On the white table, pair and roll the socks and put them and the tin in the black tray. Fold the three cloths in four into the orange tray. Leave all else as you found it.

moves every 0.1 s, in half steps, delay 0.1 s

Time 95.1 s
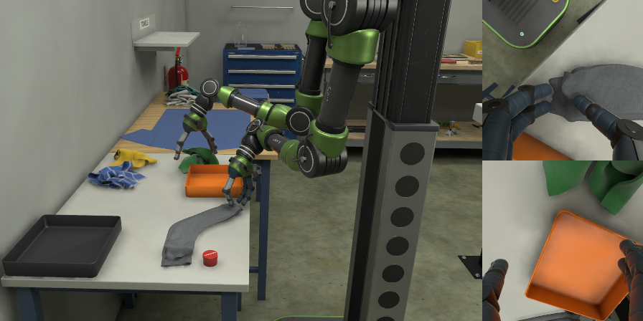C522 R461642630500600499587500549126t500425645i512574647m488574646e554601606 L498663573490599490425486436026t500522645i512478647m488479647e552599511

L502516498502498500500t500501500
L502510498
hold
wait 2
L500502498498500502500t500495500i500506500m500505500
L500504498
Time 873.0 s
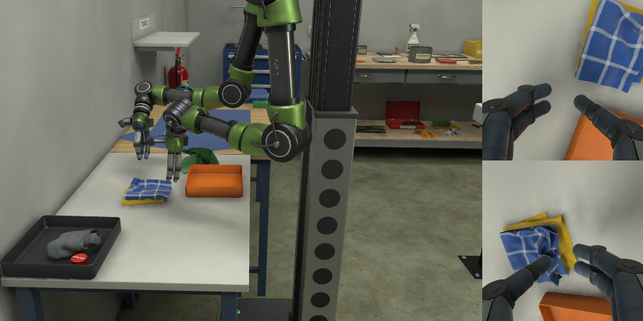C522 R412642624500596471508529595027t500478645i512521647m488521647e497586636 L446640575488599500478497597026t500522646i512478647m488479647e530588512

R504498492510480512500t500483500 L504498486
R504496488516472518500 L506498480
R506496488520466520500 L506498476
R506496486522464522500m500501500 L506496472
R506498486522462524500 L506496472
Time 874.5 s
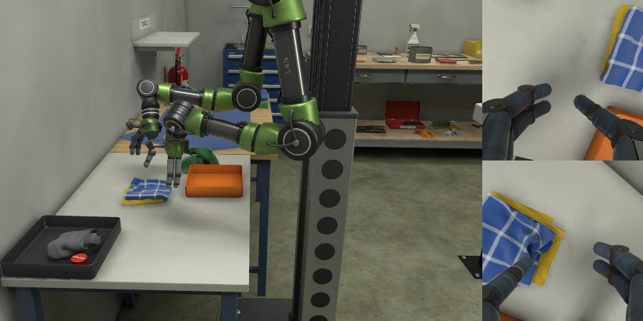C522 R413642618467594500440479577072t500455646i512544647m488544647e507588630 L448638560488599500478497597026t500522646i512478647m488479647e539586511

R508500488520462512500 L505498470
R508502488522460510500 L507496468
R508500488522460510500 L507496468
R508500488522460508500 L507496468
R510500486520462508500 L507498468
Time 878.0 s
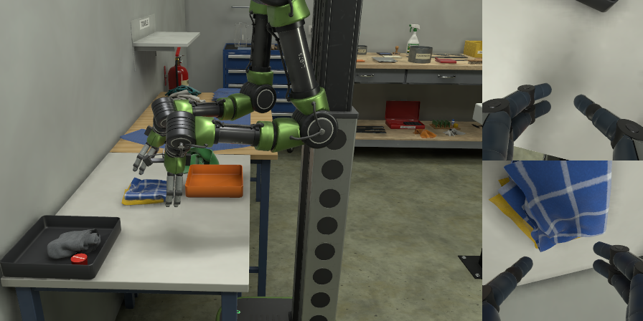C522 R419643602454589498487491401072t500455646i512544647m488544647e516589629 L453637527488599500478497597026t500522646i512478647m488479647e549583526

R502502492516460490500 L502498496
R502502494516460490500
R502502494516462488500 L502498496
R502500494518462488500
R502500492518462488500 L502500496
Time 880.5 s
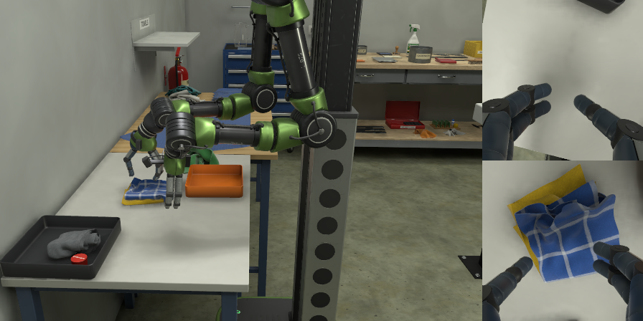C522 R419649597497600499599503485072t500455646i512544647m488544647e517589630 L453637524488599500478497597026t500522646i512478647m488479647e548583527

R500502498502478496500
R502500500502486498500
R502500500
hold
hold
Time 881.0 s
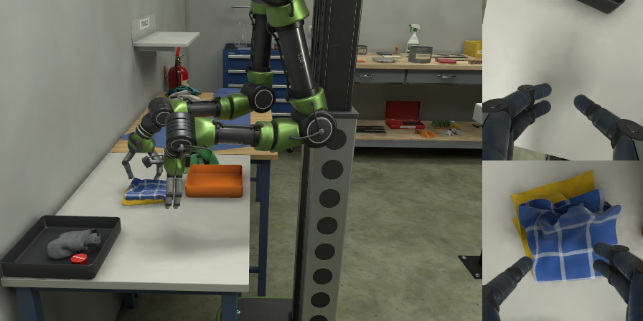C522 R419650596499600500600501499072t500455646i512544647m488544647e516589629 L453637524488599500478497597026t500522646i512478647m488479647e548583527

R502500500t500501500
R502504500t500504500i500497500m500497500
R506510500t500501500i500500499m500500499
R508518500500500498500i500499500m500499500
R510526502
R510530502t500499500
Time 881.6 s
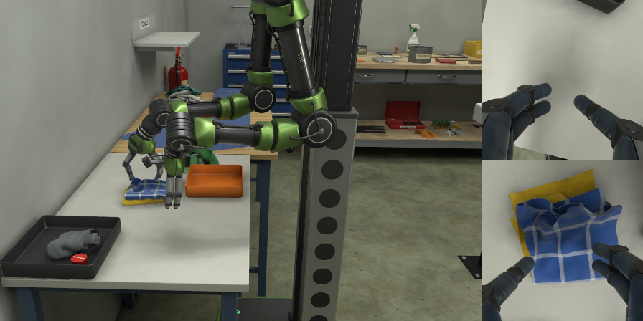C522 R420652596500600500600500499069t500457646i512543646m488543646e517589630 L453637524488599500478497597026t500522646i512478647m488479647e548583527

R510530502
R508528500498502498500
R506524500
R504522500
R502518500
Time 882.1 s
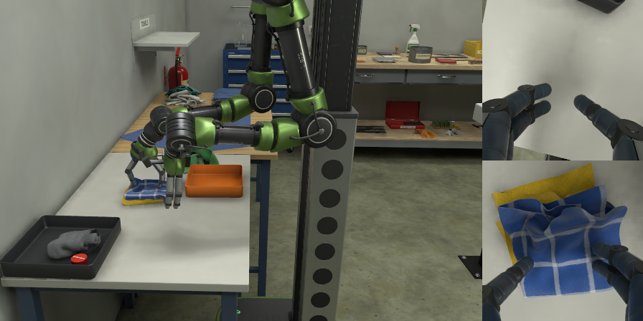C522 R421658596501600500600499498069t500456646i512543647m488543647e517589630 L453637524488599500478497597026t500522646i512478647m488479647e548583527

R502514500
R502508500
R502504500
hold
hold
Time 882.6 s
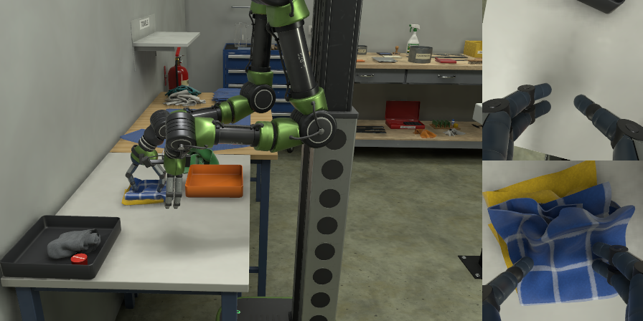C522 R421661596501600499600499498069t500456646i512543647m488543647e516589629 L453637524488599500478497597026t500522646i512478647m488479647e548583527

hold
R502502502
R502506502
R502510500
R502512500
R502512500
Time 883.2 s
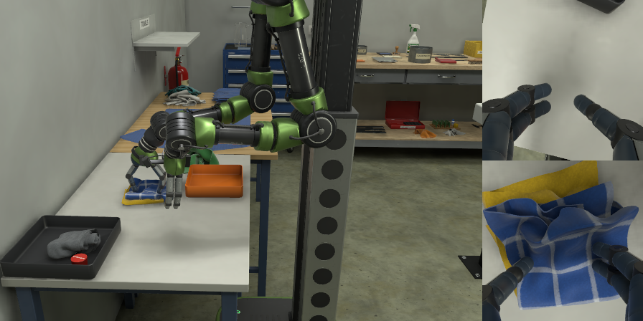C522 R421662596501600499600499498069t500456646i512543647m488543647e516589629 L453637524488599500478497597026t500522646i512478647m488479647e548583527

R502510500
hold
R502504500m500501500
Rt500499500
hold
R502504502
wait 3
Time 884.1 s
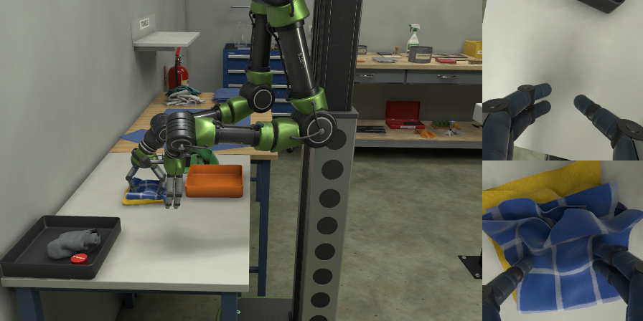C522 R421664596501600499600499498069t500457646i512543647m488543647e516589629 L453637524488599500478497597026t500522646i512478647m488479647e548583527

Rt500498500
hold
R502504500t500505500i500495500m500495500
Rt500505500
Rt500505500m500495500
R502504500t500505500i500495500m500495500
Rt500505500i500495500m500495500
Rt500505500i500495500m500495500
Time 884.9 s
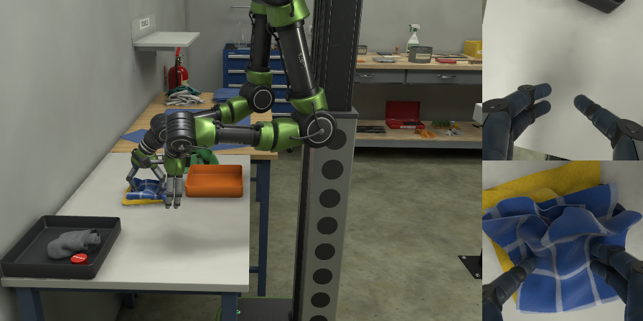C522 R421664596502600499600498498059t500462646i512539647m488539646e515589629 L453637524488599500478497597026t500522646i512478647m488479647e548583527

R502504502t500505500i500495500m500495500
Rt500505500i500495500m500495500
Rt500505500i500495500m500495500 L500500500
Rt500505500i500495500
R502506500t500505500i500495500m500495501
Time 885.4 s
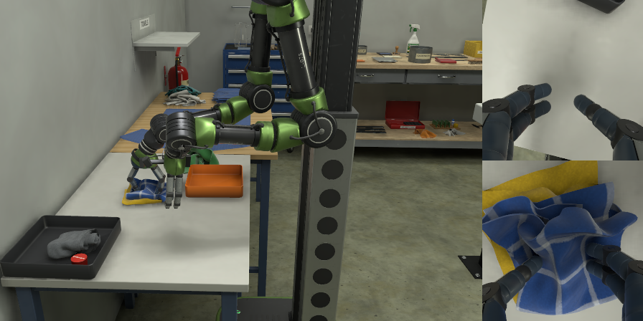C522 R421664596502600499600498498050t500468646i512535647m488535646e515589629 L453637524488599500478497597026t500522646i512478647m488479647e548583527

Rt500506500i500495500
R502504500t500506500i500495500m500495500
Rt500506500i500495500m500495500
Rt500506500i500494500m500494500
Rt500506500
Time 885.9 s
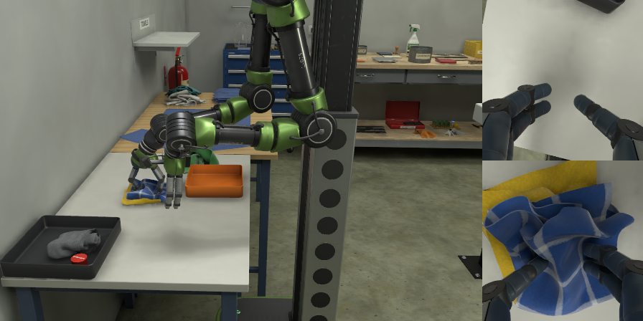C522 R421664596502600499600498498039t500475646i512531647m488531647e515589629 L453637524488599500478497597026t500522646i512478647m488479647e548583527

Rt500506500i500494500m500495500
Rt500506500i500494500m500494500
Rt500507500i500494500
Rt500507500i500494500m500494500
Rt500507499i500493499
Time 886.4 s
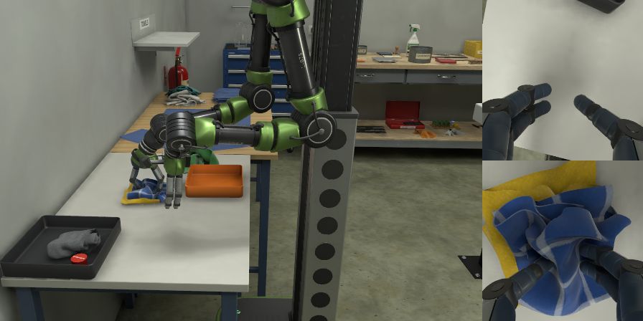C522 R421664596502600499600498498028t500482646i512527647m488527647e515589629 L453637524488599500478497597026t500522646i512478647m488479647e548583527

Rt500508499m500494499
Rt500508499i500493499m500494499
Rt500502499m500494499
R502504502i500499500
Rm500494500
hold
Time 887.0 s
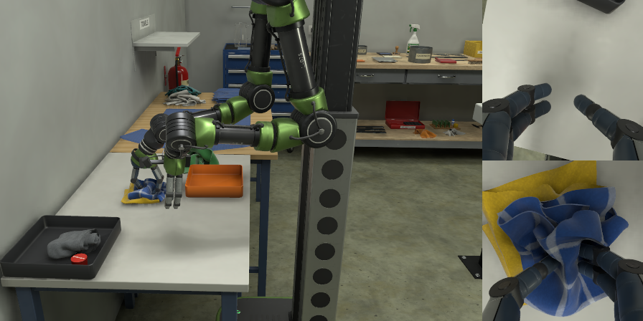C522 R421664596502600499600498498020t500487646i512524647m488523647e515589629 L453637524488599500478497597026t500522646i512478647m488479647e548583527

Rm500494500
R502506502t500506498i500495499m500495499
Rt500515493i500487496m500488496
Rt500524487i500480493m500480492
Rt500524486i500479492m500479491
Rt500519489m500481493
hold
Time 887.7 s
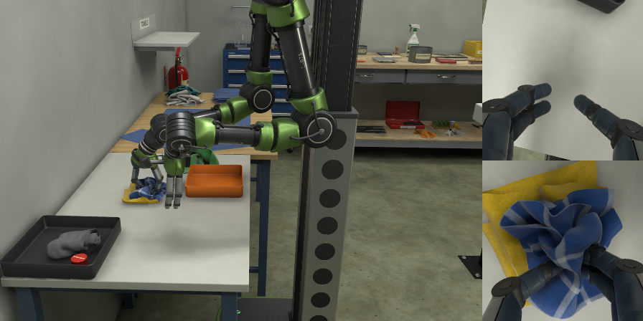C522 R421664596501600499600499498005t500496642i512518645m488518645e515589629 L453637524488599500478497597026t500522646i512478647m488479647e548583527

Ri500484494m500483494
Rt500516491
hold
hold
hold
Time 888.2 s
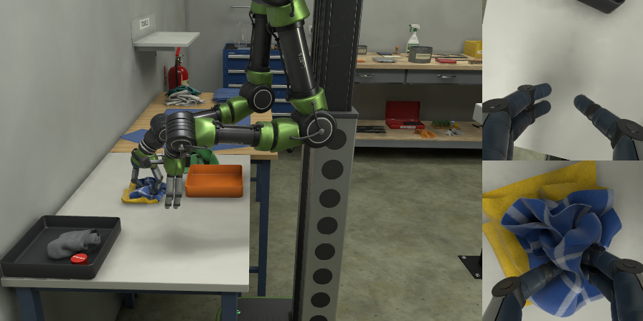C522 R421664596501600499600499498005t500496641i512518645m488518645e515589629 L453637524488599500478497597026t500522646i512478647m488479647e548583527

hold
Ri500484494
hold
R504508502
hold
R504506502
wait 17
Rt500511494i500487496m500487495
Rt500491502i500503500m500502500
Rt500466505i500520502m500521502
Rt500460504i500527501m500527501
